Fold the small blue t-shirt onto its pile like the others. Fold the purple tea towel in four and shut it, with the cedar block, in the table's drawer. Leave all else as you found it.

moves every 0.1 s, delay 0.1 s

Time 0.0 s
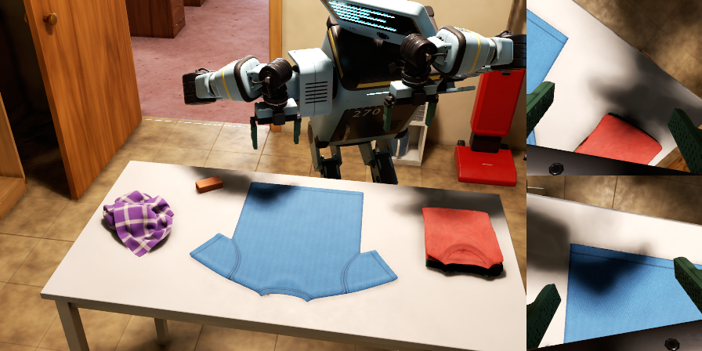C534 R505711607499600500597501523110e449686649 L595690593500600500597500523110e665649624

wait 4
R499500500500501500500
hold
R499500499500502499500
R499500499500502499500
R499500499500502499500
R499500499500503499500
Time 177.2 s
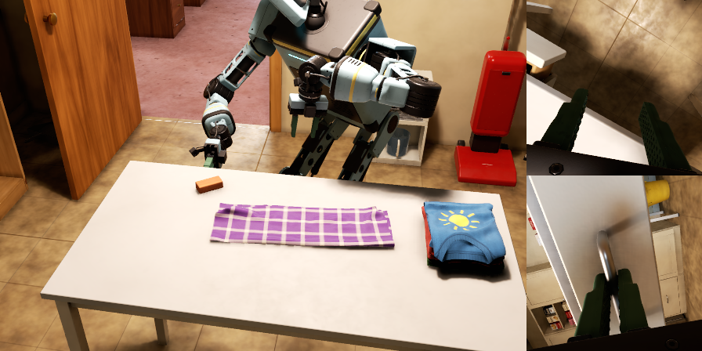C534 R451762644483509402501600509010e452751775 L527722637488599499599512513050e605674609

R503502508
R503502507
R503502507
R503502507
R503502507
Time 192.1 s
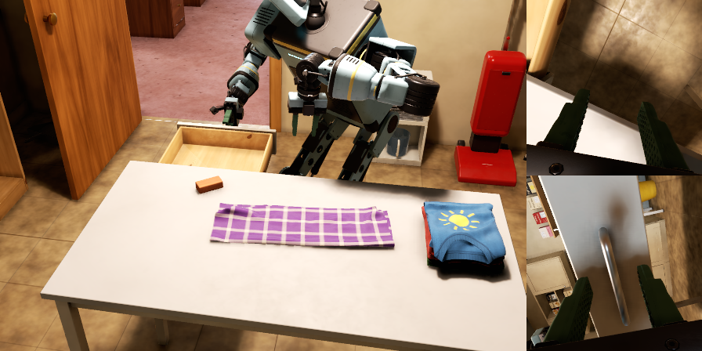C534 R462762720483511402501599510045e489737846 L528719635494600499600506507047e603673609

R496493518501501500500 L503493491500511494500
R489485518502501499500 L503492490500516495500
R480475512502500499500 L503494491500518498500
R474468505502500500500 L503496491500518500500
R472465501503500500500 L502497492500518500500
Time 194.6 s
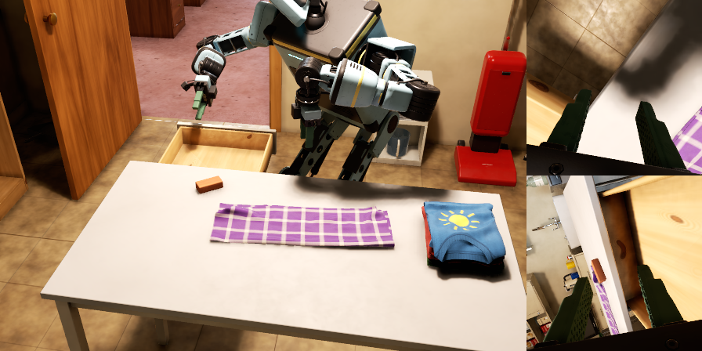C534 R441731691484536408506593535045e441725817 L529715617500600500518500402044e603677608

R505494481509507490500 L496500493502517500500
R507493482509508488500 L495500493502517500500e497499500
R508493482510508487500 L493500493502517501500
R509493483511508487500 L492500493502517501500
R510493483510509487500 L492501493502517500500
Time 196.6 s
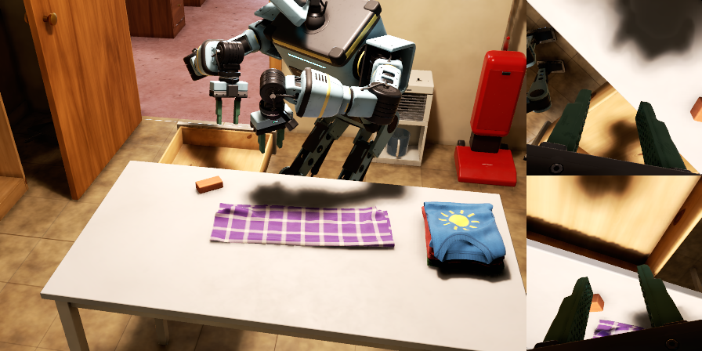C534 R471718650495594466593517534045e441700731 L501716609497598518409505460044e577679610

R528497481507512491500e519479477 L474501508502516504500
R523497485505510493500e518486480 L480501507502513503500
R516498490504507495500 L486500504501508502500
R508499495 L493501502
L498500501500501501500
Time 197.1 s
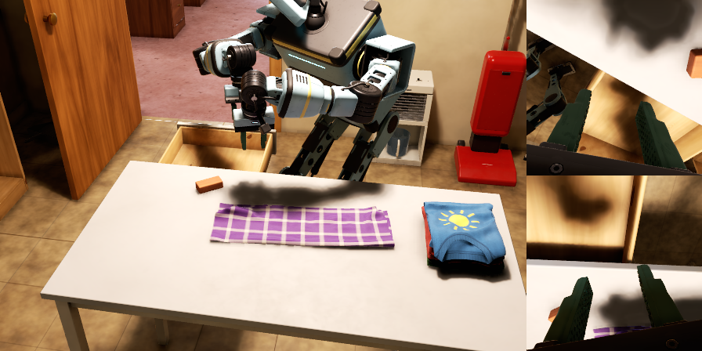C534 R484717641503598478599501515045e451691719 L489717612497597522401501485044e565680614

L500500500
hold
hold
hold
L501500500
hold
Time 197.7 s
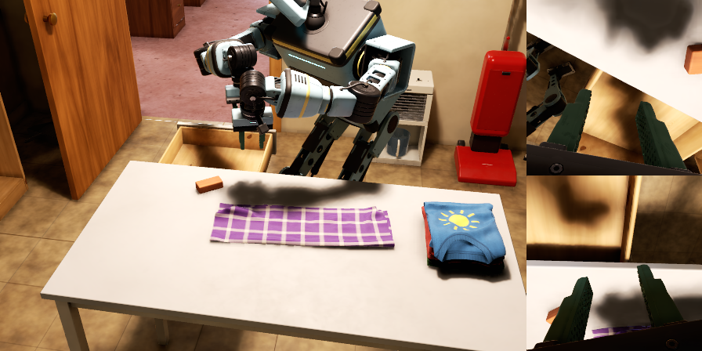C534 R485717641503598478599500514045e452691718 L489717613497597523401500486044e565680614

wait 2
B500501499
B500503499
B500506498
B501510497
B501513496
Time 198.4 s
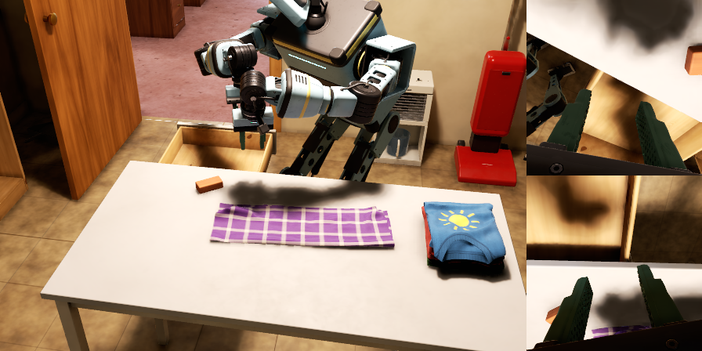C534 R485717641503597478599500514045e453691718 L489717612497597522401500486044e565680613

B501516495
B502519494
B502521494
B502523493
B502526492
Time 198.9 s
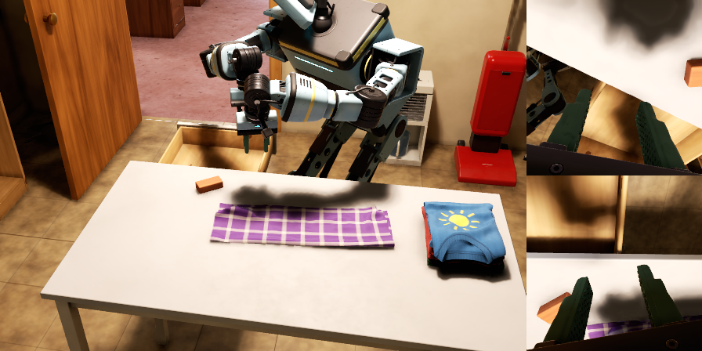C534 R489717635503597478599500512045e458691713 L493717606497597523401500488044e568680606

B503529491
B503531491
B503532490
B503534489
L500500500 B503535489
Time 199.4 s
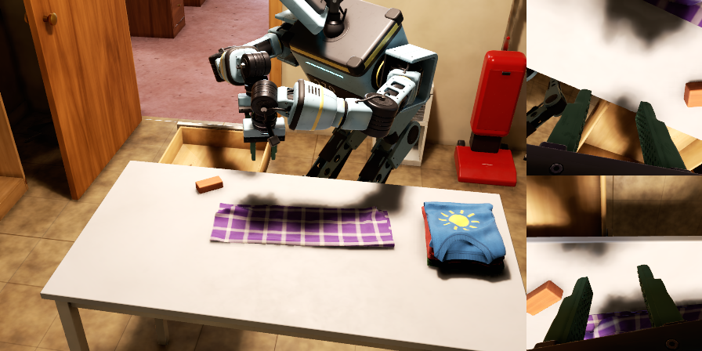C534 R495717625502597478600500509045e467691704 L498717597498597523400500492044e573680593

B503536489
B504538489
B504539488
B504539488
B503539488
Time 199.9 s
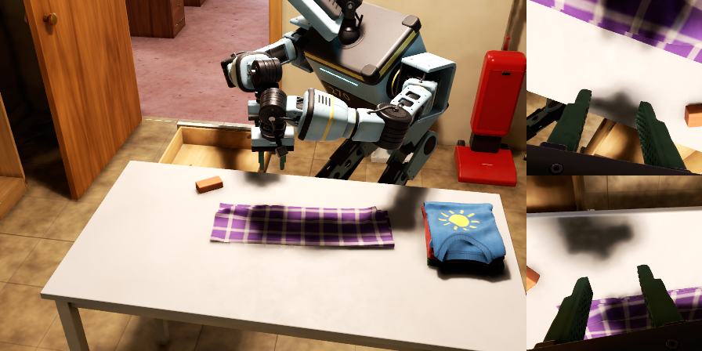C534 R503717612501597478600500504045e477691693 L504717584499597523400500496044e579680577

B503539488
B504538488
B504538488
B504538488
B503537489
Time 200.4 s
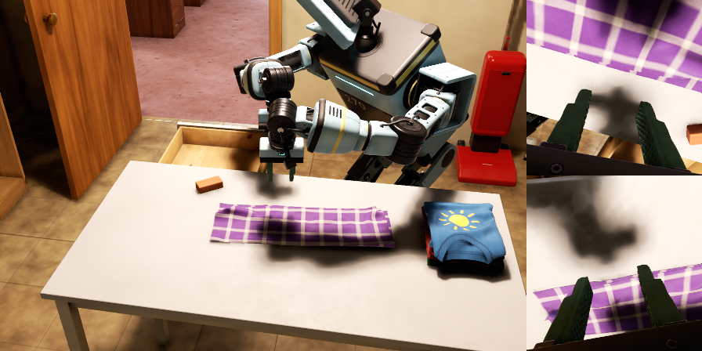C534 R510717599500597478600500500045e488691680 L510717570500597523400500501044e585680560

B503536489
B503534490
B503532490
B503530491
B503528491
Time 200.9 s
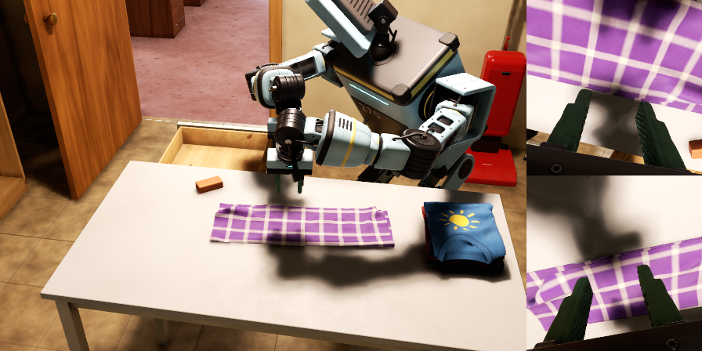C534 R516717586499598478600500496045e498691668 L514717557501597523400500505044e589680544

B502526492
B502524492
B502522493
B502519494
B501516496
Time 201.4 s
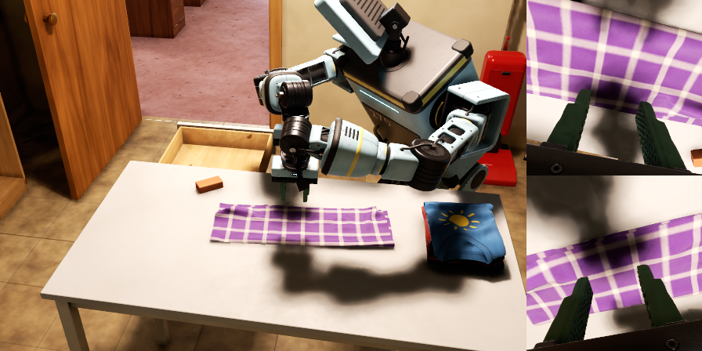C534 R520717577498597478600500492045e504691660 L517717548502597523400500508044e592680533

B501513496
B501510497
B500506498
B500503499
hold
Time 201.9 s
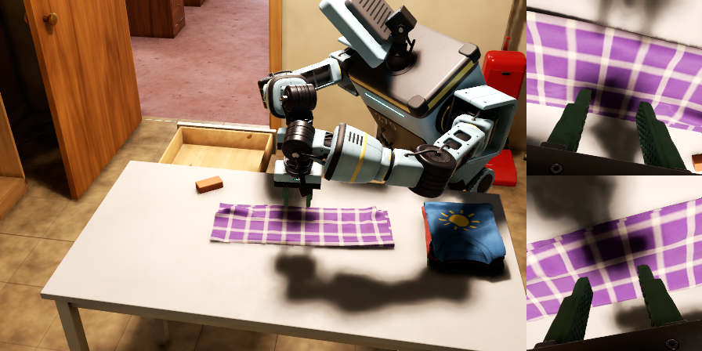C534 R521717572498598478600500491045e507691655 L519717544502597523400500509044e593680528

hold
hold
hold
R502509498 L502509499
R504520495 L504519497
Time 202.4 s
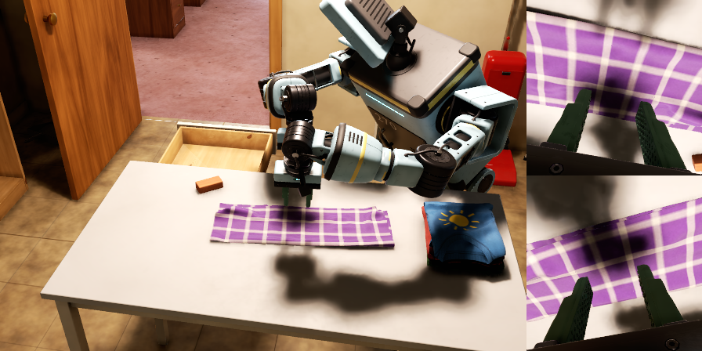C534 R521717572498597478600500491045e507691655 L519717544502597523400500509044e593680527

R504529494 L505529496500499500500
R504534494500499500500 L505534497
R503537496 L504537498
R501535498 L501535499e505513497
R500529500 L500529499e501511499
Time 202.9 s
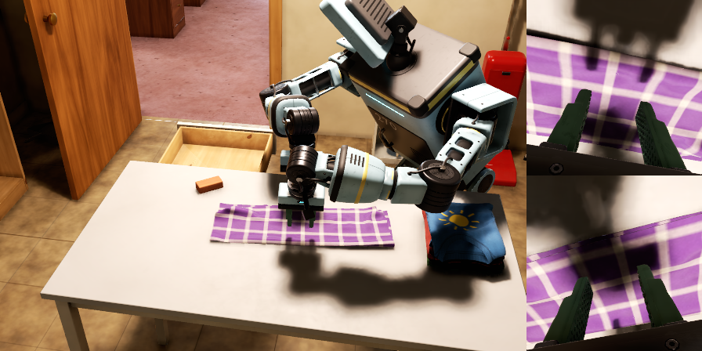C534 R524734570498598478600500492045e508700655 L521734542502597523400500508044e596689524

R500521500 L500520500e500510500
R500511500 L500511500e500506500
Le499502500
hold
hold
hold
